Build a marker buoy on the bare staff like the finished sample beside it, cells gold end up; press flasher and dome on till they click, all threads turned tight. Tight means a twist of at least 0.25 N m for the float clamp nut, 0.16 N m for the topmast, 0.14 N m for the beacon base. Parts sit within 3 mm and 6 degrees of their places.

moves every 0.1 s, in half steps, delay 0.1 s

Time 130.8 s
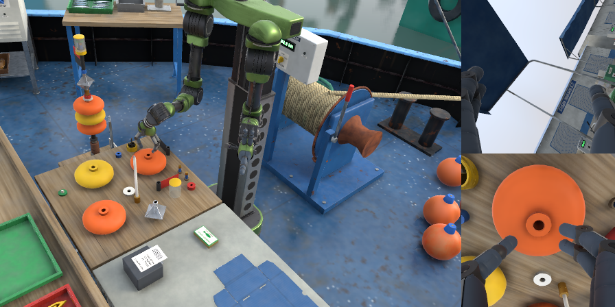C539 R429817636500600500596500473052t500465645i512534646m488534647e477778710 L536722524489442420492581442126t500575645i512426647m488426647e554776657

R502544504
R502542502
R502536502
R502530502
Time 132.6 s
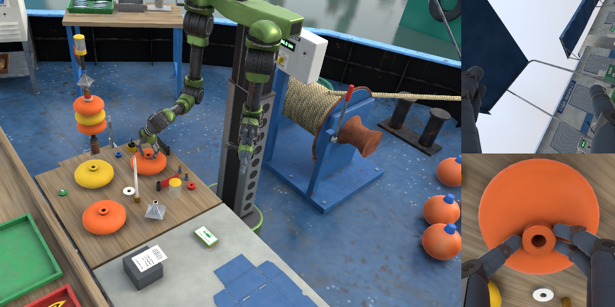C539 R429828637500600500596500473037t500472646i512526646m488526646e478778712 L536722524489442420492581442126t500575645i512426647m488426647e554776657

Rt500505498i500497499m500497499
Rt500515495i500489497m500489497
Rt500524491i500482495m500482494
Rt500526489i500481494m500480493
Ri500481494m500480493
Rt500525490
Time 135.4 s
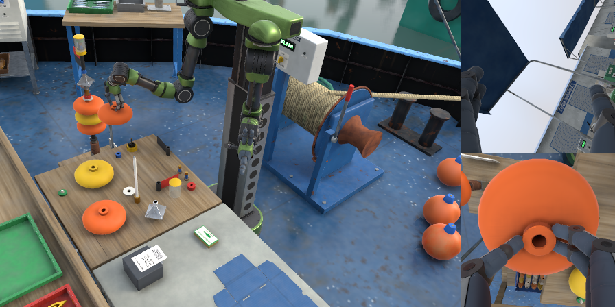C539 R374798699500600500577500437032t500475644i512525646m488524646e462777713 L536722524489442420492581442126t500575645i512426647m488426647e554776657

R434520589500520502500
R448520568500516502500
R466514543
hold
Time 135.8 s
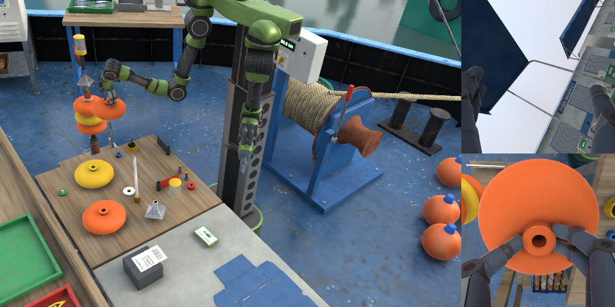C539 R365800710500600499571499430032t500475644i512525646m488524646e457775714 L536722524489441420492581442126t500575645i512426647m488426647e554776657

hold
hold
hold
hold
R504508502
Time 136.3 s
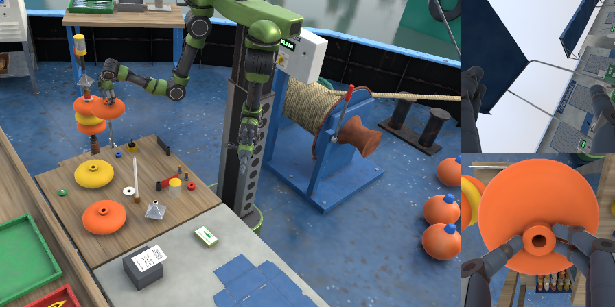C539 R363801712500600500571500429032t500475644i512525646m488524646e455775715 L536722524489442420492581442126t500575645i512426647m488426647e554776657

R504516502t500524491i500480493m500479493
R504524502
R504526500
R504528500
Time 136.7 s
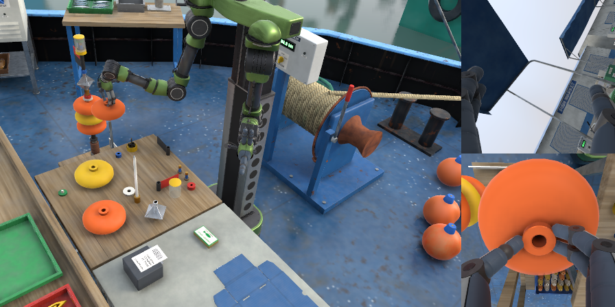C539 R363804712500600500571500429032t500475644i512525646m488524646e457775715 L536722524489442420492581442126t500575645i512426647m488426647e554776657

R504530500
R502536500
R502542500
R502548500
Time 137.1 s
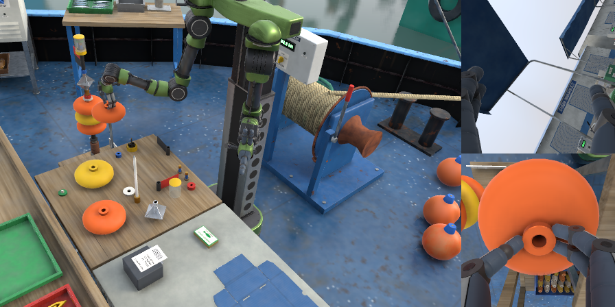C539 R364808712500600500571500429032t500475644i512525646m488524646e458776715 L536722524489442420492581442126t500575645i512426647m488426647e554776657

R502552500
R502560500
R502568500498500502500
R504580504483500511500
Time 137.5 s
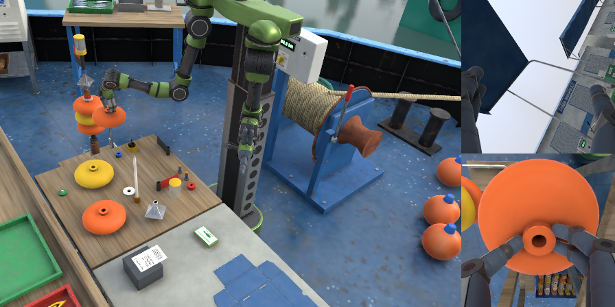C539 R364816712500600500571500429032t500475644i512525646m488524646e459776716 L536722524489442420492581442126t500575645i512426647m488426647e554776657

R505588507468500521500
R507594511451500532500
R507598511442500539500
R507604509447500535500
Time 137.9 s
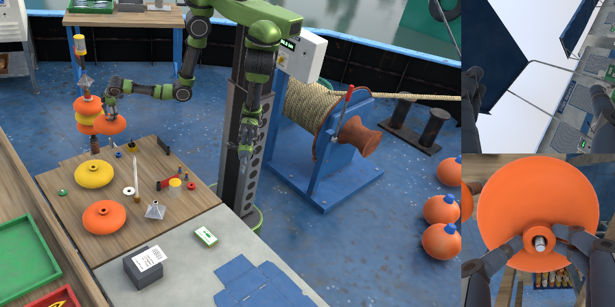C539 R364829713493599487571496430032t500475644i512524645m488524646e466777718 L536722524489442420492581442126t500575645i512426647m488426647e554776657

R507614507457500528500
R504622504474500520500
R504628504
R502624502i500478493m500483494
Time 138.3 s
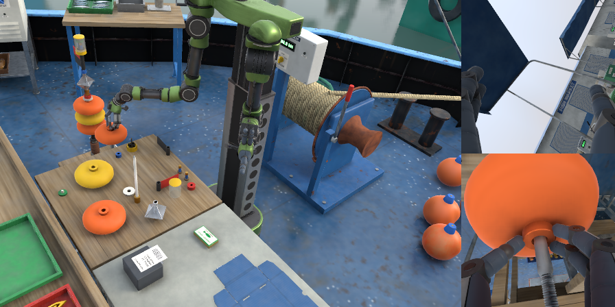C539 R364846713478590463572490432030t500476644i512525646m488521645e474778720 L536722524489442420492581442126t500575645i512426647m488426647e554776657

R502614502
R502594500
R502574500
R502552500500500500500
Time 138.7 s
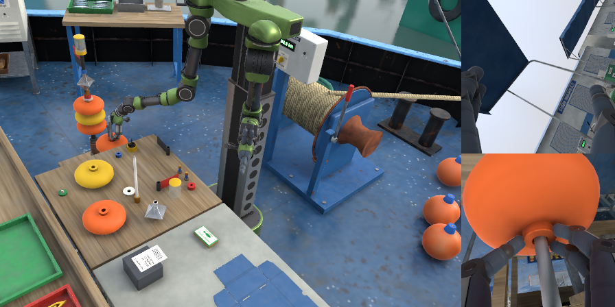C539 R364865713476589461573490432030t500476644i512525646m488522646e469778720 L536722524489442420492581442126t500575645i512426647m488426647e554776657

R502536502
hold
hold
hold
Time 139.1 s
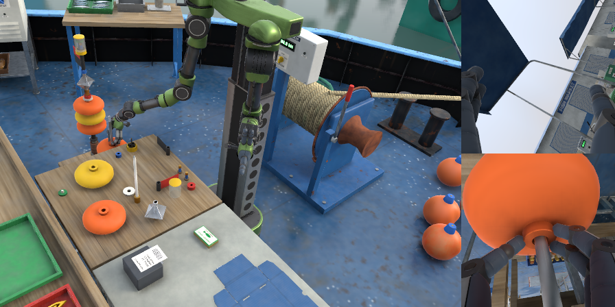C539 R364872713476589461572490432030t500476644i512526646m488522646e465777720 L536722524489442420492581442126t500575645i512426647m488426647e554776657

R502500500
hold
hold
Rt500517495i500483495m500487496
Rt500506499i500494499m500496499
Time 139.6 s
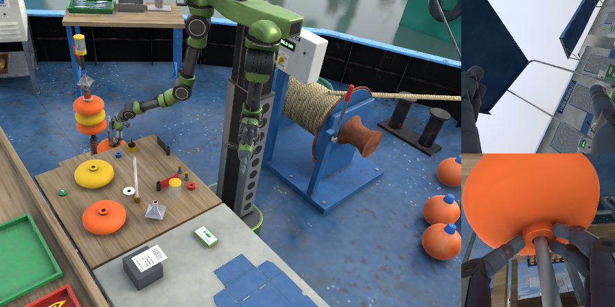C539 R364872713476589462573490432030t500476644i512526646m488521646e464777720 L536722524489442420492581442126t500575645i512426647m488426647e554776657

Rt500499500i500501500m500501500
Rt500498500i500502500m500502500
Rt500497500i500503500m500504500
Rt500496500i500504500m500505500
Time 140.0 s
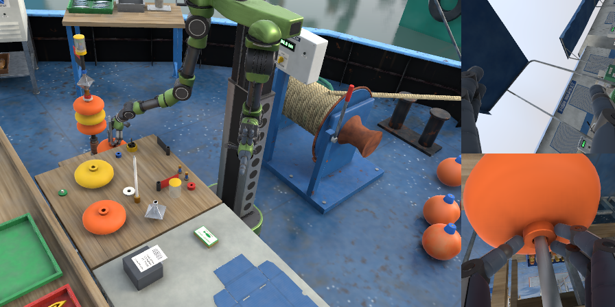C539 R364872713476589462572490432034t500474645i512528647m488522646e464777720 L536722524489442420492581442126t500575645i512426647m488426647e554776657

Rt500492501i500507500m500512501
Rt500492501i500505500m500509501
Rt500492501i500503500
Rt500494500
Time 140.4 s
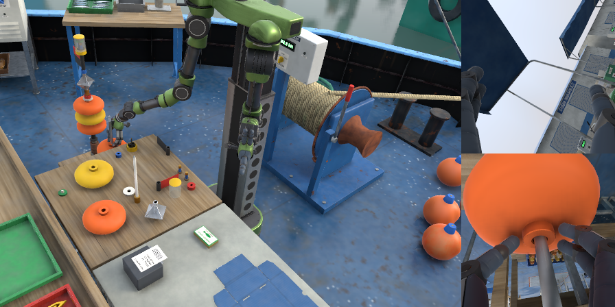C539 R364872713476589462573490432049t500467645i512534647m488532647e465777720 L536722524489442420492581442126t500575645i512426647m488426647e554776657

R502498502t500495500
R507490507t500496500
R513480513
R518472520t500501500
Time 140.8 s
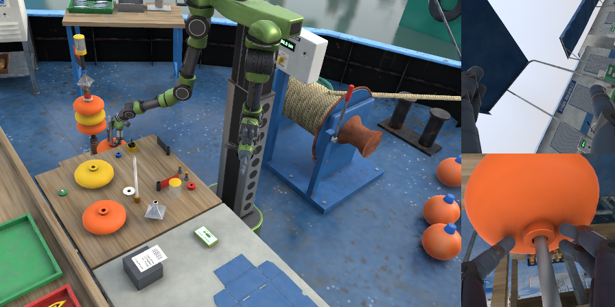C539 R364872713476589462572490432054t500462645i512534647m488533647e465777720 L536722524489442420492581442126t500575645i512426647m488426647e554776657

R522466522t500503500
R522464522
R524464522
R522464522
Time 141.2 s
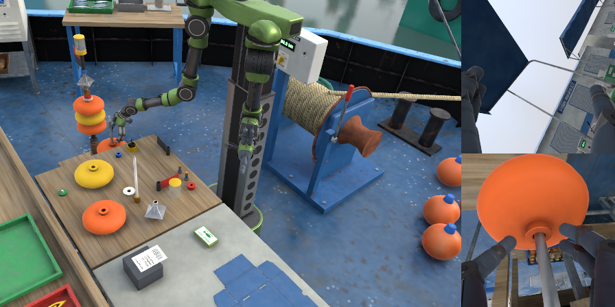C539 R368866717476589462572490432052t500464645i512534647m488533647e472778720 L536722524489442420492581442126t500575645i512426647m488426647e554776657

R524464522
R528458519502498498500
R537450509506494497500
R553436487510488495500
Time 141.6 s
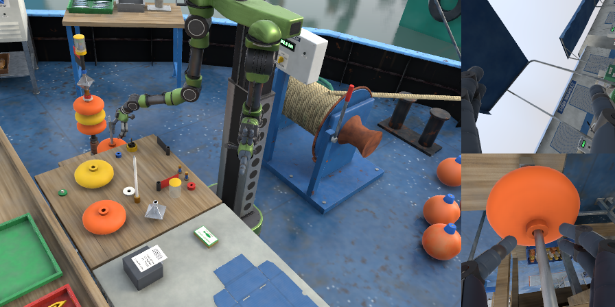C539 R371861720477589462573490432052t500464645i512534647m488533647e476779720 L536722524489442420492581442126t500575645i512426647m488426647e554776657

R568424460515482493500
R575414428517478493500
R571408406519474492500
R548404384519472492500
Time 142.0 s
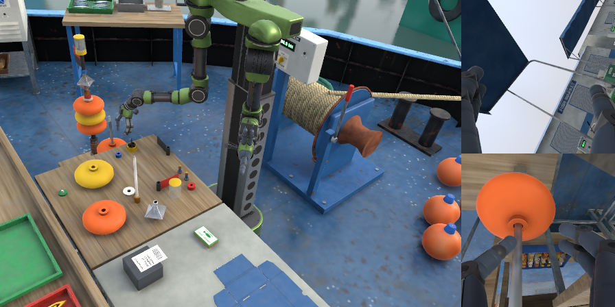C539 R381850714482593467578493438052t500464645i512534647m488533647e487779719 L536722524489441420492581442126t500575645i512426647m488426647e554776657

R524402370519472490500
R495404357519472490500
R475410349519472492500
R462418342519472492500
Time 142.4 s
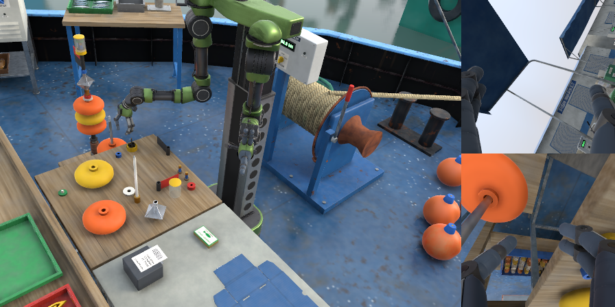C539 R384834692492597477587495451052t500464645i512534647m488533647e486779721 L536722524489442420492581442126t500575645i512426647m488426647e554776657

R458424336517474493500
R461432332514474495500
R465438328512474497500
R469444327510476497500
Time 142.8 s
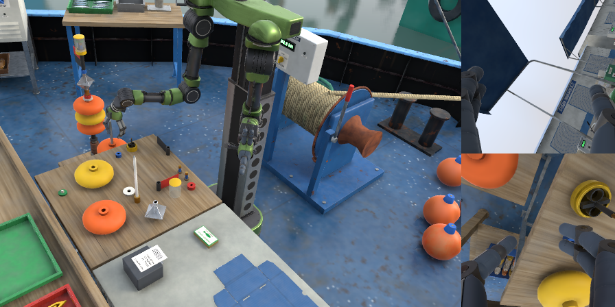C539 R379825670497599484592497462052t500464645i512534647m488533647e473778715 L536722524489442420492581442126t500575645i512426647m488426647e554776657

R471450327510476499500
R471454325508476499500
R471458325508476499500
R473462329508476501500
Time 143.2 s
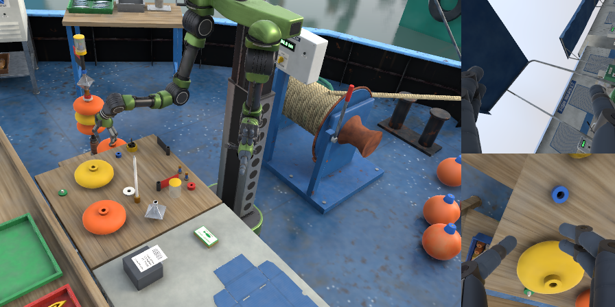C539 R373817640500600491597498475052t500464645i512534647m488533647e455772697 L536722524489442420492581442126t500575645i512426647m488426647e554776657

R476466337508476501500
R479474354508476501500
R483482374508476501500
R487496400508474503500
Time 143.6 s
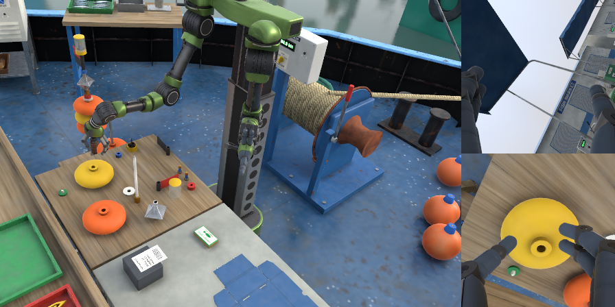C539 R370813616501600496599499488052t500464645i512534647m488533647e445762680 L536722524489442420492581442126t500575645i512426647m488426647e554776657

R490508427508474503500
R494510455506480503500
hold
hold
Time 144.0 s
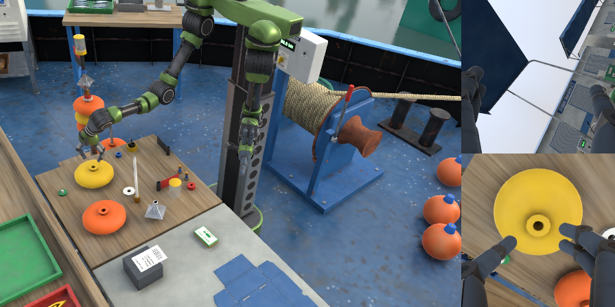C539 R369814607500600500600500499052t500464645i512534647m488533647e442757674 L536722524489442420492581442126t500575645i512426647m488426647e554776658

hold
hold
R502500502
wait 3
R502498504
hold
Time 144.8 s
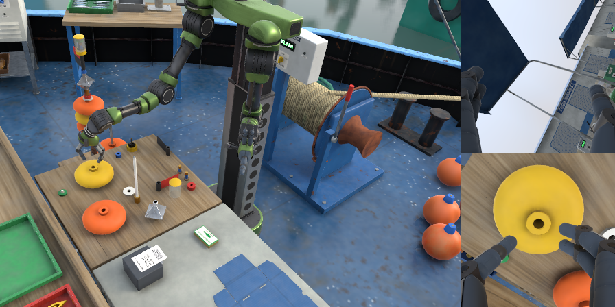C539 R369814607500600500600500500052t500464645i512534647m488533647e442757673 L536722524489442420492581442126t500575645i512426647m488426647e554776658

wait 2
R500512502
R500526504
R502538504
R502544504
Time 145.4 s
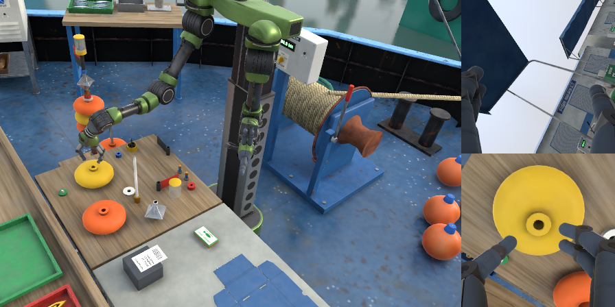C539 R368816607500600500600500500052t500464645i512534647m488533647e442757673 L536722524489442420492581442126t500575645i512426647m488426647e554776658

R502544504
R502542504
R502536502
R502530502
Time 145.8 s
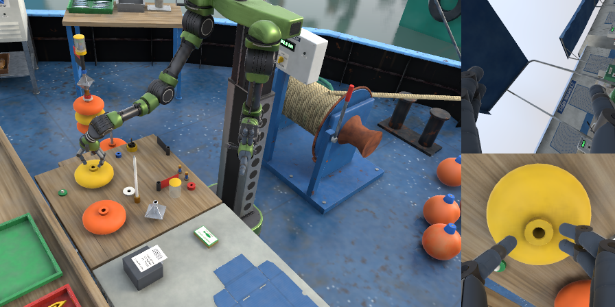C539 R369823607500600500600500500052t500464645i512534647m488533647e442756673 L536722524489442420492581442126t500575645i512426647m488426647e554776658

R500524502
R500520502
R500512502
hold
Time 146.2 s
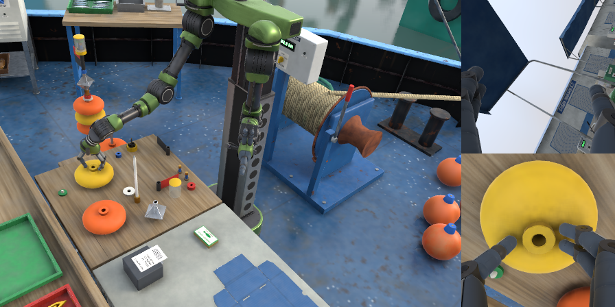C539 R368827607500600500600500500052t500464645i512534647m488533647e441756672 L536722524489442420492581442126t500575645i512426647m488426647e554776658

hold
Rt500504500i500496500m500496500
Rt500505500i500495500m500495500
Rt500505500
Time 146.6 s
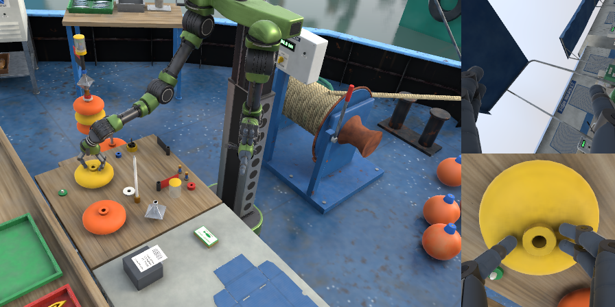C539 R368828607500600500600500500051t500465645i512534646m488533647e441755672 L536722524489442420492581442126t500575645i512426647m488426647e554776658

Rt500505500i500495500m500495500
Rt500505500i500495500m500495500
Rt500505500i500495500m500495500
R502502502t500505500i500495500m500495500
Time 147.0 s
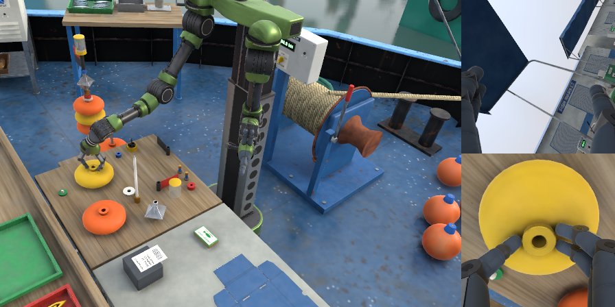C539 R368828607500600500600500500040t500471645i512529646m488528647e441755672 L536722524489442420492581442126t500575645i512426647m488426647e554776657

Rt500500501i500495500m500495500
Rt500501500i500500501m500499500
Rt500510497i500493498m500493498
Rt500521492i500486495m500486495
Rt500528488i500480493m500480493
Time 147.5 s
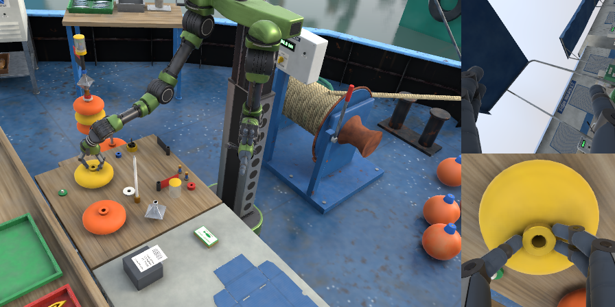C539 R368828607500600500600500500034t500474645i512525646m488526646e441755672 L536722524489442420492581442126t500575645i512426647m488426647e554776657

Rt500526489
Rm500480494
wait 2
R502486502
R501470506500504502500
R500454518500512502500
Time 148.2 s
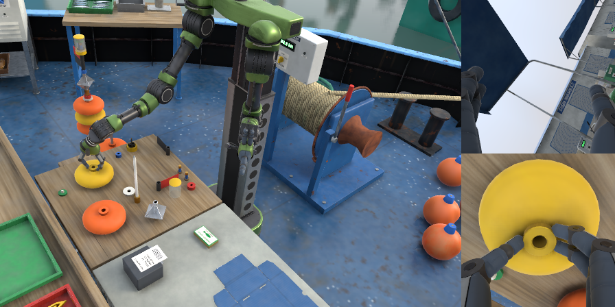C539 R368827607500600500600500500032t500476644i512525646m488525646e441756673 L536722524489442420492581442126t500575645i512426647m488426647e554776658

R499444538500522500500
R498442574500530500500
R495444606500536500500
R492448636500536500500
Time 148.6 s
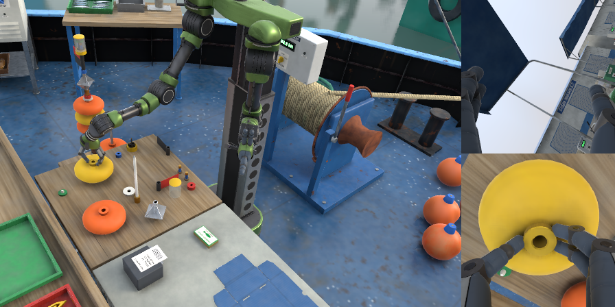C539 R368821612500600500600500491032t500476644i512525646m488526646e443758675 L536722524489442420492581442126t500575645i512426647m488426647e554776658

R490450654500536500500
R491452666502532498500
R493454668502530500500
R493454670502524500500
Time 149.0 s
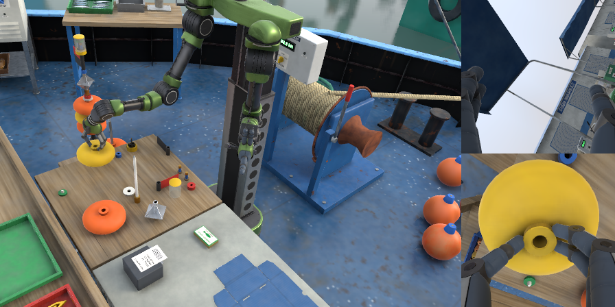C539 R366812636500600499596500471032t500476644i512525646m488526646e447768690 L536722524489442420492581442126t500575645i512426647m488426647e554776658

R495454670500522500500
R495452670500518498500
R497452670500516498500
R499452669502514500500
